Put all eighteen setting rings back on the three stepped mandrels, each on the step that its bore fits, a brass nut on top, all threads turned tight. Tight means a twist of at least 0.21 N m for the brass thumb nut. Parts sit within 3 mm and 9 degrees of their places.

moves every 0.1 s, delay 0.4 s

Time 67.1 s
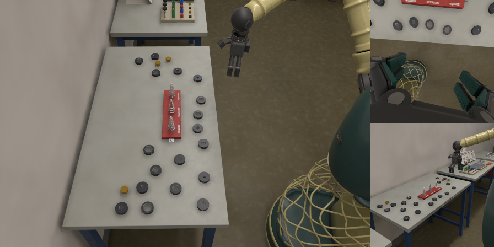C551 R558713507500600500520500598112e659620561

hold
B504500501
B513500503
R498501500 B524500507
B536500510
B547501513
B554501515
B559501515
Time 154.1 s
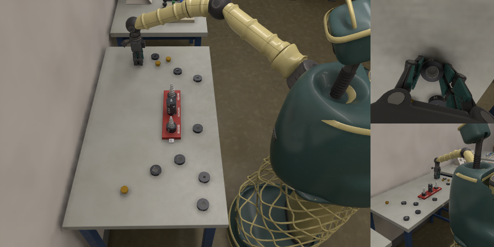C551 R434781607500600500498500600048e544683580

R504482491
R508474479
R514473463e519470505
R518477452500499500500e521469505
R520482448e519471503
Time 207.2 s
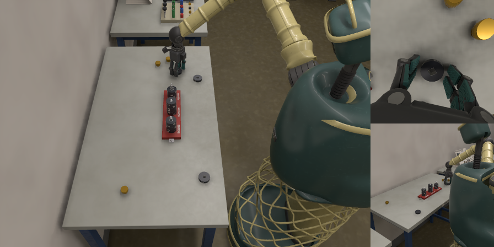C551 R493782584500600500551500586066e591657598

R500499499500500500490
R500494498500499500490
R499483494500498500500
R498473484500495500500e507490497
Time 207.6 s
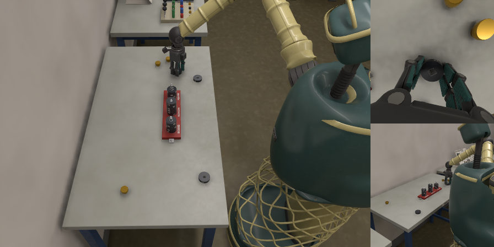C551 R493782584500600500551500586048e591657598

R497466472500491500500e505487494
R496465462500488500500e500484491
R495468457500486500500e495483489
R495471455500485500500e492484488
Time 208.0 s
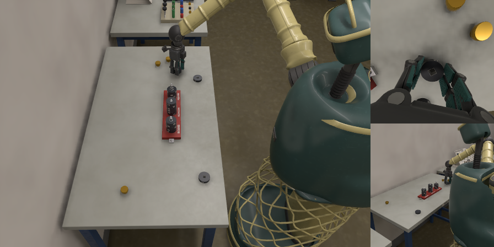C551 R493776581500600500547500588048e593654597

R494472455500485500500e491486487
R495473455499485500500e490486486
R495473455499486500500e489486486
R495476453500487500500e487487485
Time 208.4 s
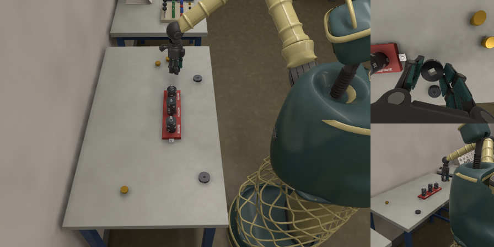C551 R491762564500600501529500596048e591647593

R494481452500487500500e483488483
R495492457499490499500e481491484
R496503469499494500500e483496489
R498508482e488501494
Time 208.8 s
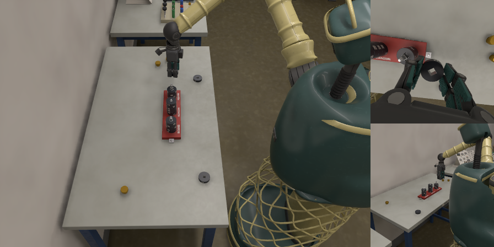C551 R488751544500600501508499600048e587640586

R499505493499499500500
hold
hold
hold
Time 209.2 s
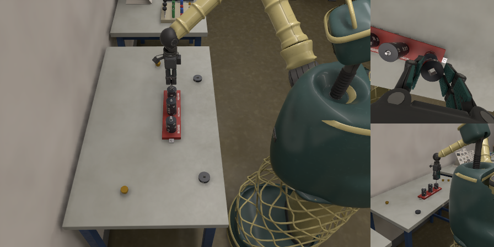C551 R487751531500600501497499600048e579637581

R501508499
R502518499
R501521499
R500518499
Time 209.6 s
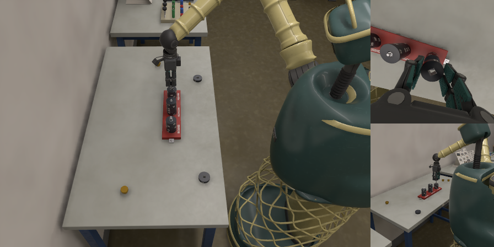C551 R486751530500600500497500600048e579638581

R501513500e495506501
R501510500e497506502
R500509499e497505502
R500508499
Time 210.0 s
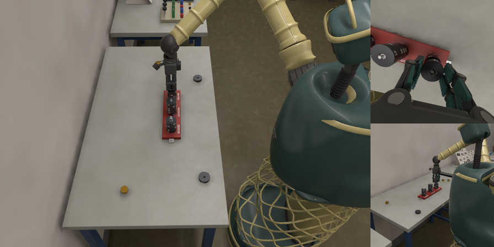C551 R487760530500600500497500600048e575640580

hold
hold
R500503499500500500518
hold
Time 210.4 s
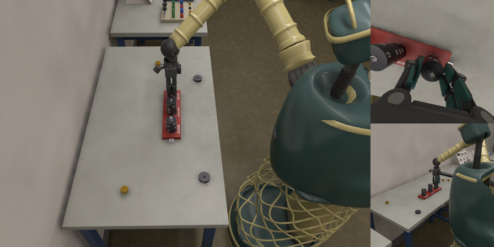C551 R487763530500600500497500600048e574641581

hold
hold
R501497500
R501487501
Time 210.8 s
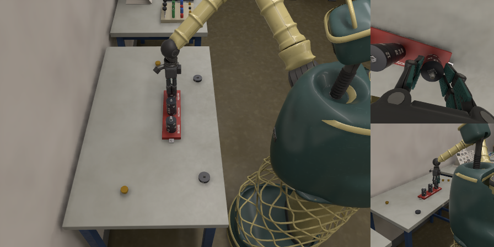C551 R487764530500600500497500600062e574642581

R502476502
R507469507e523492507
R514471515e530496513
R523486526e535503520
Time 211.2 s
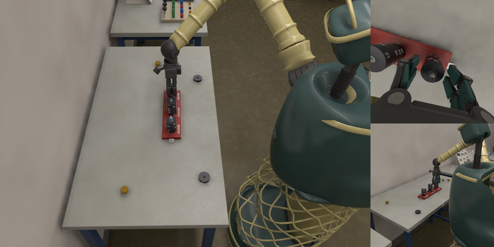C551 R487762530500600500497500600066e575641581

R529502534e538511525
R533513538e540517527
R534517538501501500500e540519526
R534518537e540521524
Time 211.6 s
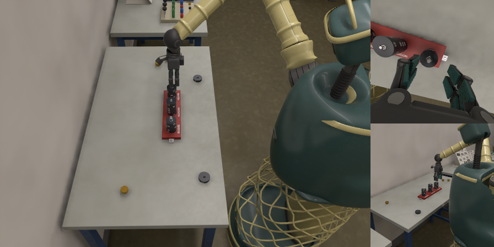C551 R493752537500600500497500600066e587639586

R534518537e541522522
R533520537e540523520
R531522535e536520516
R524523526e524516511
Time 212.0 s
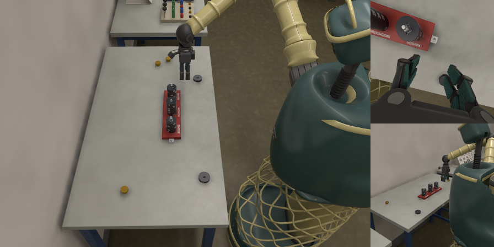C551 R507758553499600500498500600066e605648598

R516520516e511508505
R507512508e502500500
R502504502e498497498
Re498499499
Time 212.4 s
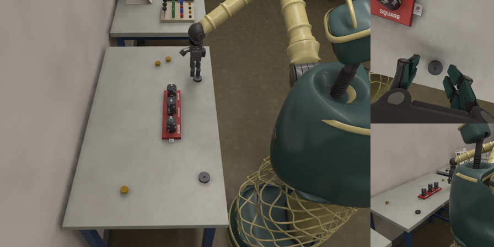C551 R520768567499600499498501600066e621658605

hold
R501502499
R501513498
R502523497e491509503
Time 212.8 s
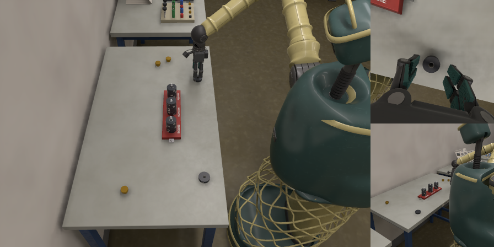C551 R521771569500600500498500600066e621658605

R502526498e491512504
R501522500e493511504
R501512500
hold
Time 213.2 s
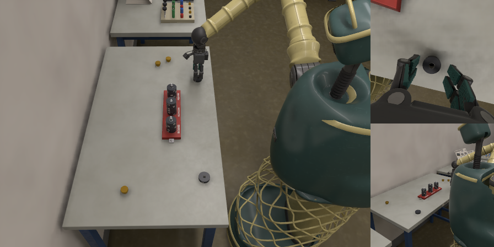C551 R522776569500600500498500600066e619659606

hold
hold
R500499499500500500460
R500500499500500500460
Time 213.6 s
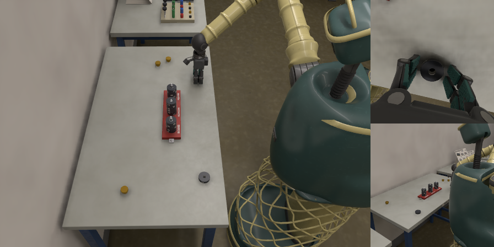C551 R522782569500600500498500600066e617662607

R500499499500500500460
R500499500500500500460
R499497499500500500490
R498488494500500500490
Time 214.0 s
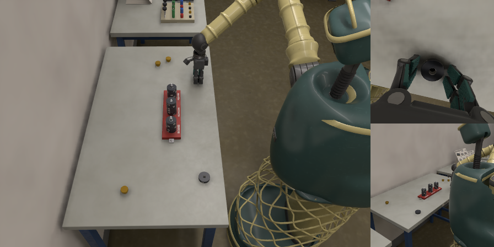C551 R522782568500600500498500600050e617662607

R496478487500500500490e499489495
R491472473e490486492
R486472459e477480487
R482476452e467476482
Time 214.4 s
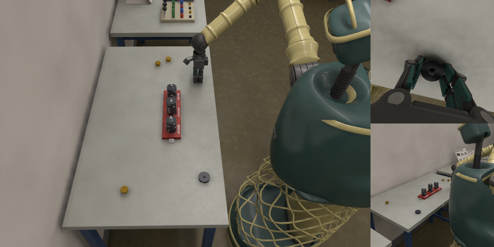C551 R522780568500600500498500600049e617661606

R481479450e464477480
R482481450e464478478
R482481450e464478476
R482481449e465479474
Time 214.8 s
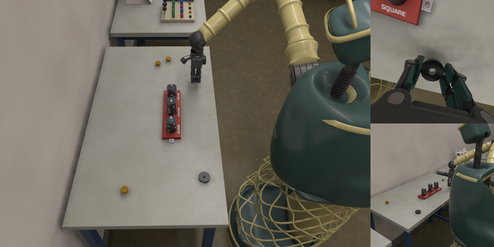C551 R516769553500600501498499600049e608652601

R481481449e466479472
R481481449e467481471
R482481450e468482470
R482482450e469483469
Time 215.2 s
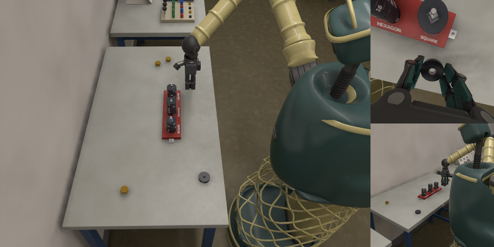C551 R509762532500600501498499600049e592642590

R482482449e470484467
R481484449e470486466
R481486449e470488465
R481491448e468491463
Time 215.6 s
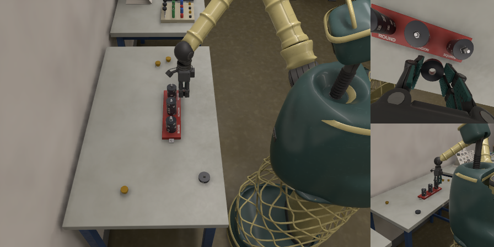C551 R501754511500600501498499600049e578633576

R482496449e468494463
R485504459
R489509472
R494507486
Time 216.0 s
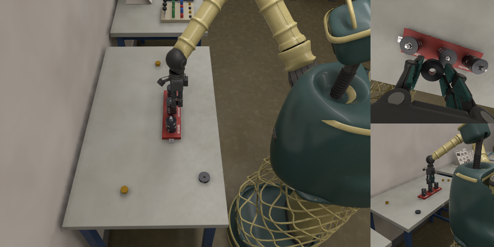C551 R493749489500600501498499600049e564628560

hold
R500498500499500500500
hold
hold
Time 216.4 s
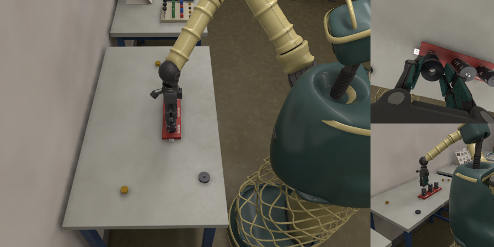C551 R488751476500600501498499600049e554627549

hold
hold
R501500500
R501500501
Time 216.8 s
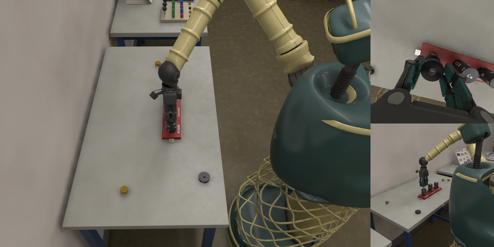C551 R487751476500600500498500600049e554627550

hold
hold
hold
R500508499
R501517499
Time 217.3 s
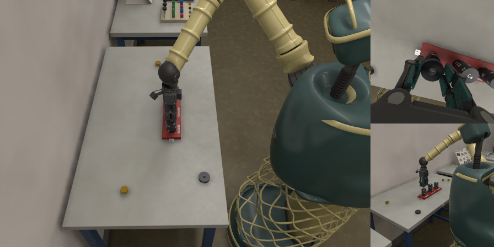C551 R488751476500600500498500600049e554627550

R501517499e491507498
R500512499
R500509500
R500509500
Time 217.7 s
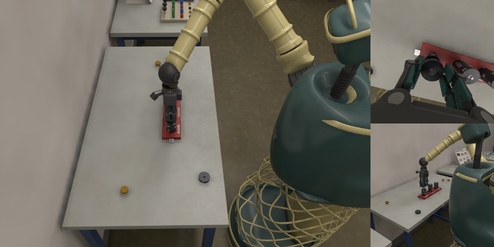C551 R488755476500600500498500600049e553628549

hold
R500502500
R501501500
hold
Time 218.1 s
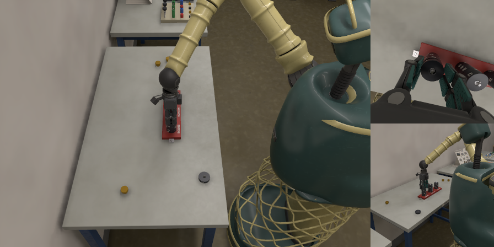C551 R488760476500600500498500600049e550630548

R501501500500500500518
hold
hold
hold
R500498499
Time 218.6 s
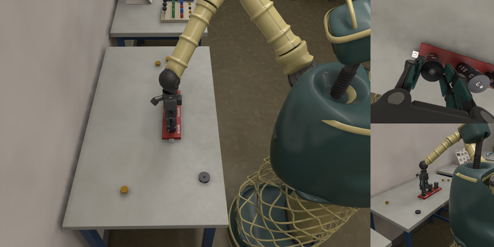C551 R488760476500600500498500600049e550630548

R500489499
R501478497
R507473488500497500500e511491501
R513475478500494500500e507491496
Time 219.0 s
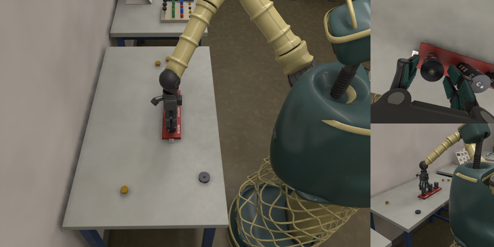C551 R488760476500600500498500600066e550630548

R518487467500491500500e499492486
R523499458500488500500e491494478
R525509455500486500500e484498474
R525514456500484500500e482500472
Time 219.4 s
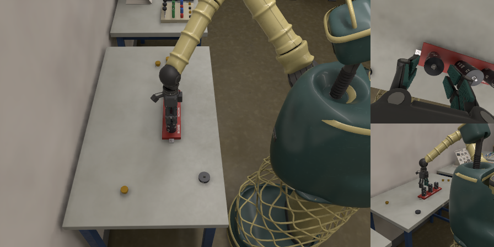C551 R490752473500600500495500600066e554626548

R524516457499483499500e480503471
R525517457499483499500e480504470
R524516457499484500500e480504468
R525516457499484500500e480506466
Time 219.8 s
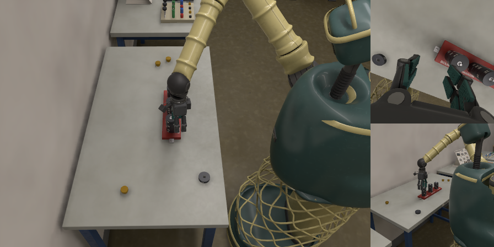C551 R499752455499600501477499597066e548624537

R525516457499484500500e481506464
R525517457499484500500e482508462
R524517458499485500500e483508460
R522518461500487500500e484509460
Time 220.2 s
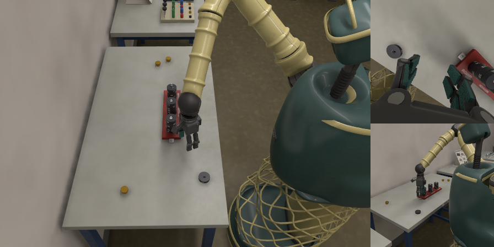C551 R510759437500600501453499588066e540626522

R517520471499490500500
R510520483499493500500
R504512493
R501504498
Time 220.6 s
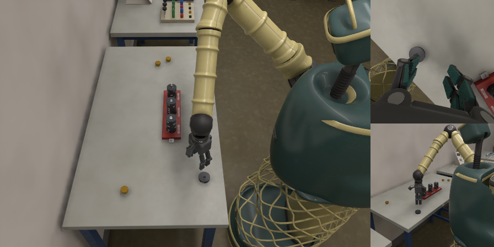C551 R520767419500600501434499575066e532629504

hold
hold
R500510500500501500500
R501520499500502500500
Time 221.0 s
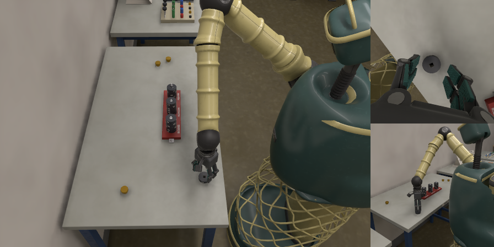C551 R523773412500600500428500569066e529631497

R501522499500503500500e491510487
R501517499500503500500e493509492
R501510501e497504495
Re500500498
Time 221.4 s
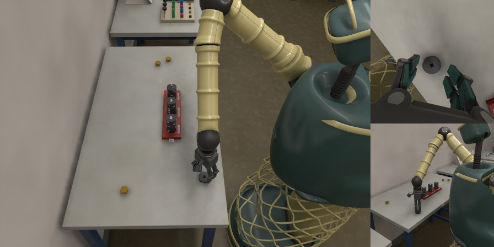C551 R524776412500600500429500570066e528633494

hold
hold
R500500500500500500460
R500500500500500500460
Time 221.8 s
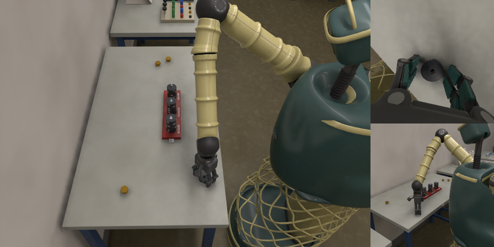C551 R524783412500600500431500572066e526635492

R500499500500500500460
R500499500500500500460
R500498500500500500490
R498489505500500500490
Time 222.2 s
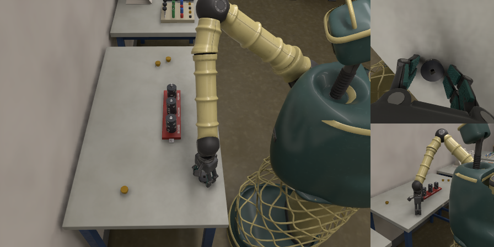C551 R524782412500600500431500572060e526635492

R496479513500501500490
R491474528500504500500
R486475541500506500500e516489551
R484479548500508499500e517493556
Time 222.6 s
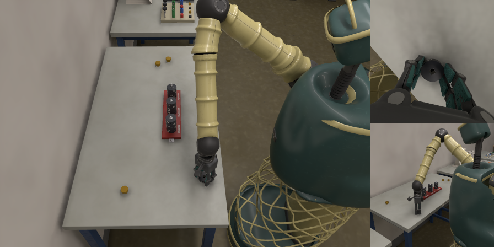C551 R524782413500600500431500572048e527634493

R484484551500509499500e519494553
R483485551501510500500e521495550
R484485551501510500500e523496548
R484485551501511500500e525497546
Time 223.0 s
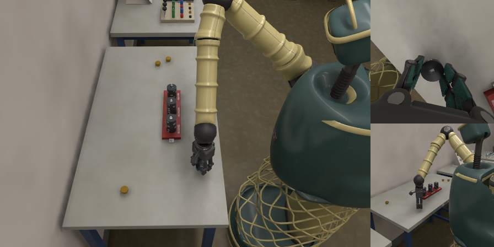C551 R519771426500600500436500577048e534629513

R483485552501512500500e527498544
R483486552501512500500e527499541
R483485551501511500500e528500540
R484485551501512500500e528501537
